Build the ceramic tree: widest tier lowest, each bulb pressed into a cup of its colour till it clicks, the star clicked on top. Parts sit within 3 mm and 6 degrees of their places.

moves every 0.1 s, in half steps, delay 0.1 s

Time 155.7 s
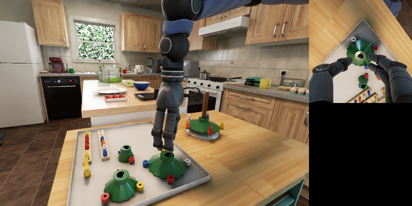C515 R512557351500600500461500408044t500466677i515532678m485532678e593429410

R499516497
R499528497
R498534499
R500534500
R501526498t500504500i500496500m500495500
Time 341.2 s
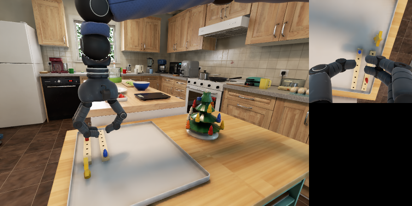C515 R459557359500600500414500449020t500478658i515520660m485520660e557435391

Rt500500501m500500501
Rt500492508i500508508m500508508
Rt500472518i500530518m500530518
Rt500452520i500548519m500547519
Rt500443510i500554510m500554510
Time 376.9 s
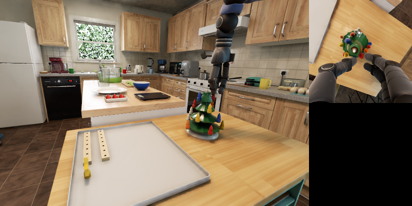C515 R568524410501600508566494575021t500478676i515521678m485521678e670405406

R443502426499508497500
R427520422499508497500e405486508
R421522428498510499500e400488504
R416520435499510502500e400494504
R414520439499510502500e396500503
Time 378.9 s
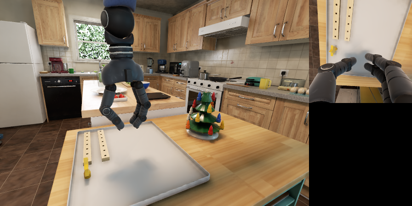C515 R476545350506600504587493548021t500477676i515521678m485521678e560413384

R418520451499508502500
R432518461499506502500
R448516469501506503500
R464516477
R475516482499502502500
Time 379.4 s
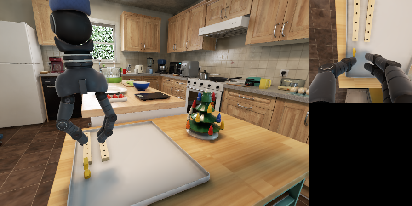C515 R457550339506600503590493542021t500477676i515521678m485521678e545420374

R487520490
R496522494
R501518498
R501510498
R501504498
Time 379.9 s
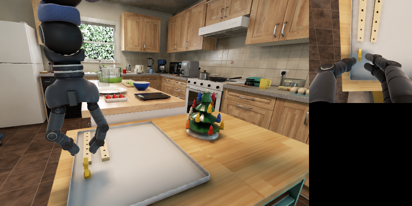C515 R455556338506600502591494542021t500477676i515521678m485521678e543424374

hold
hold
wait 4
R500506496
R500518496
R501528496500502500500
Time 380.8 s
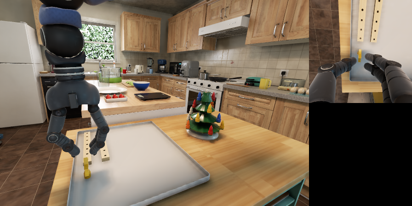C515 R455557338505600502591494542021t500477676i515521678m485521678e542426374

R501532498
R501532498
R499530497t500504500i500495500m500496500
R500526496i500494500m500495500
R501520496t500504500
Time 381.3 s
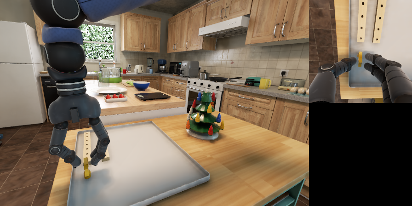C515 R455566338505600502591494541018t500479676i515519678m485520678e540432374

R501510498t500504500i500494499m500495500
Rt500504500i500494499m500495500
Rt500504500i500495500m500495500
Rt500499500i500499500m500495500
Rt500509496i500494497m500493497
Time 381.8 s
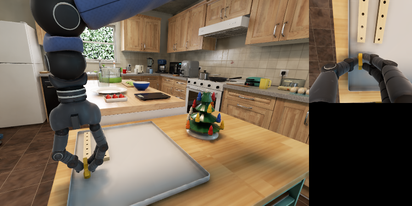C515 R455568338505600502591494541007t500483677i515513678m485514679e540433375

Rt500520490i500486493m500486493
Rt500528485i500479490m500481490
hold
Rt500526487m500481491
hold
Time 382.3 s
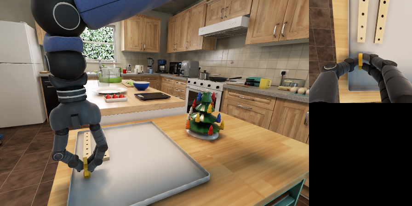C515 R455568338505600502591494541003t500486675i515512677m485512677e540433375

Rt500525487
hold
R501496496
R501488496
R499480497
R499472497
R501464498e501478492
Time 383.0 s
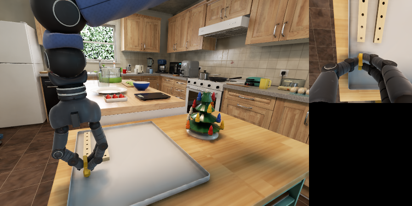C515 R455566338505600502591494541003t500486675i515512677m485512677e541431374

R503446499
R507430503500504500500
R529426520500518500500
R551432535501530498500
R564444546501536498500
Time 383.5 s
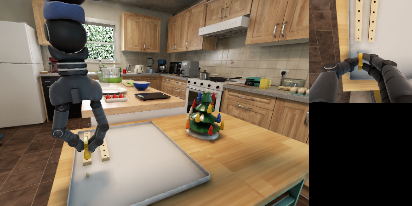C515 R459550341505600502594494533003t500486675i515512677m485512677e550420379

R565456547500538500500
R567462548500540500500
R566462545501540498500e568486546
R566462545499538497500e567484539
R564462544499538497500e570470529
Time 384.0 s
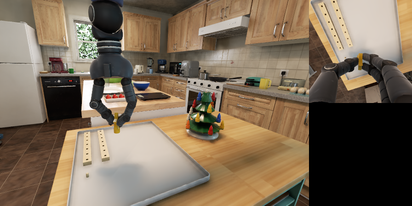C515 R477539354505600500600495497003t500486675i515512677m485512677e570415393

R565462547501538498500e571460521
R566462545501538498500e572468524
R567462548501538498500
R565462549501538498500
R565462547501538498500
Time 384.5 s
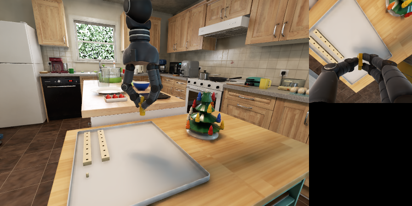C515 R495529367505600498592495462003t500486675i515512677m485512677e592408400

R566462545501538498500e580474516
R566462545500538500500e580460505
R566460545500538500500e581472508
R566462545501538498500e580492516
R565464547499540497500e580500516
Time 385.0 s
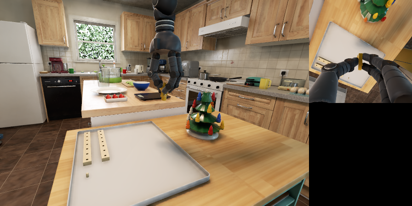C515 R513519381504600496573495432003t500486675i515512677m485512677e615401404

R565462547499540497500
R565462547501538498500e580498510
R566466545501538498500e577476495
R568472546501538498500e576478493
R568478546503538499500e577498502
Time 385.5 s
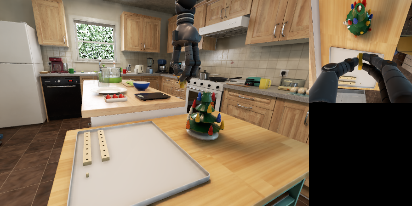C515 R531510394502600494543494410003t500486675i515512677m485512677e638398405

R567486548501538498500e576516508
R567494549501536498500e574522509
R564500546501534498500e570524508
R553500535501528498500e555520506
R542502525501518498500e541518505
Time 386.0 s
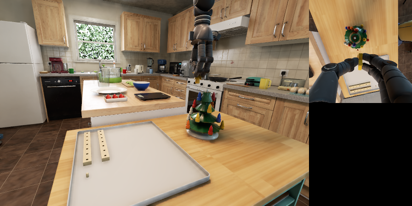C515 R549509408500600493511493401003t500486675i515512677m485512677e657402407

R530502518503510499500e531514503
R524504516e523512502
R516504508
R509504504t500525488i500479490
R504502500
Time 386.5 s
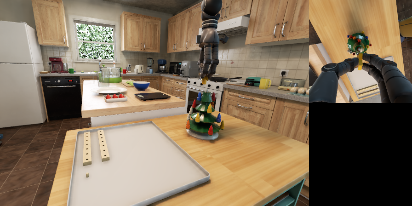C515 R556511413500600494505494400003t500486675i515512677m485512677e662405407

hold
hold
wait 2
R503500497
R507504498
R511508498
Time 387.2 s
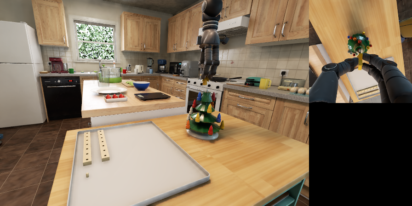C515 R557511413500600494505494400003t500486676i515512677m485512677e663405407

R514510497
R514510497
R512508496
R506506496
R501504496500502500500
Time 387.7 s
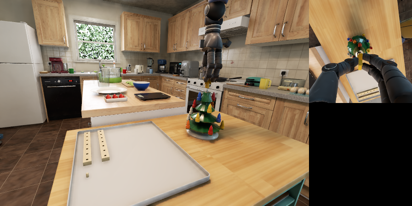C515 R560515413500600494505494400003t500486676i515512677m485512677e666408408

hold
hold
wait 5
R499500497
R499504497502498501500
R499508497
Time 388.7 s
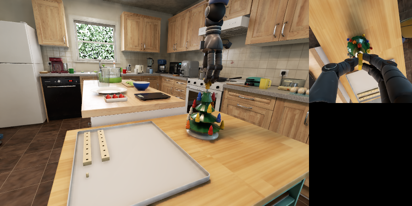C515 R560516413500600494504494400003t500486676i515512677m485512677e666408408

R500512496
R500518496
R499522497
R499522497
R499526497e495512507
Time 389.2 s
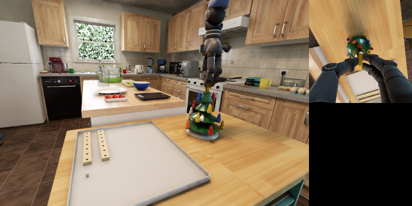C515 R560519413500600495505495400003t500486675i515512677m485512677e666410409

R499528497e496510505
hold
hold
hold
R501518496
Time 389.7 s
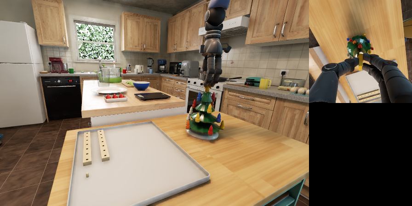C515 R560519413500600495505495400003t500487675i515512677m485512677e665409409

R500508496
R500500496
R500494496
R500492496
hold
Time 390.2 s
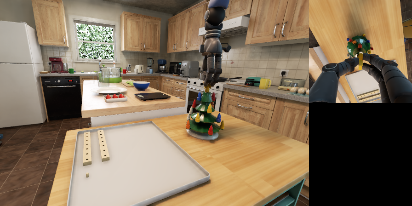C515 R560519413500600495505495400003t500486675i515512677m485513677e666409409

hold
R500496496500500500500t500513494i500489496m500489496
Rt500501500i500499500m500499500
Rt500499500i500501500m500501500
Rt500498500i500503500m500503500
R499498497t500497499i500504499m500504499
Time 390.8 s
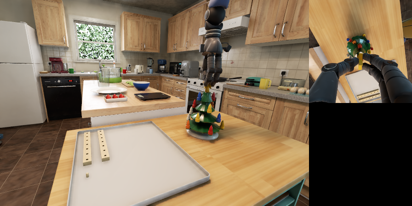C515 R560519413500600495505495400008t500484676i515514678m485515678e666409409

Rt500493500i500508500m500508500
Rt500492500i500508500
Rt500494501
R500490496m500503500
R500484496
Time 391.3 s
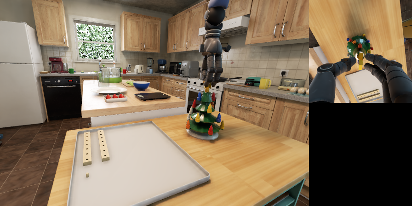C515 R560518413500600494505494400024t500476676i515523678m485523678e666409409

R499474497m500501500
R501462498
R501444496e505476487
R503430493e505464481
R511422476e512448468
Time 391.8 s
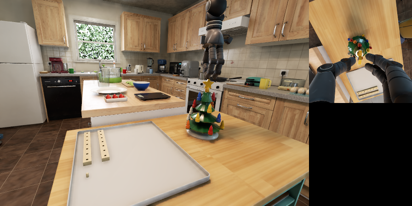C515 R560506413500600495505495400025t500475677i515523678m485523678e667403405

R522428461e525450464
R532444446e537470471
R537462439e541490482
R536472441e539500487
R531478448e533502491
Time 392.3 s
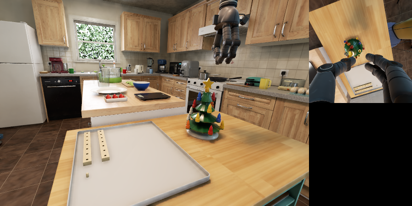C515 R568493400500600495505495400025t500475677i515523678m485523678e677395398

R522484459e524502494
R513490473
R505494487
R502496494
hold
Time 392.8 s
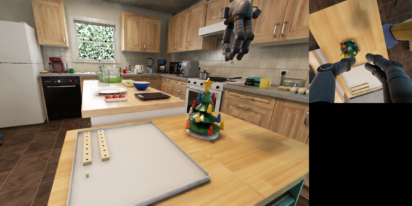C515 R572491394500600495505495400025t500475677i515523678m485523678e680395397

hold
hold
hold
hold
hold
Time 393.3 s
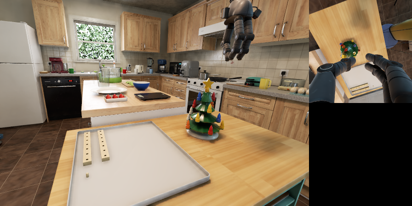C515 R572491394500600494505494400025t500475677i515523678m485523678e680395397

hold
hold
hold
hold
hold
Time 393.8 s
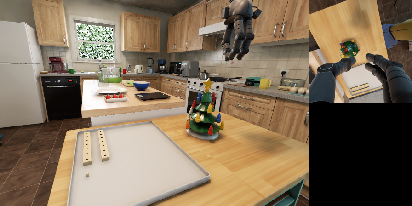C515 R572491394500600494505494400025t500475677i515523678m485523678e680395397

done
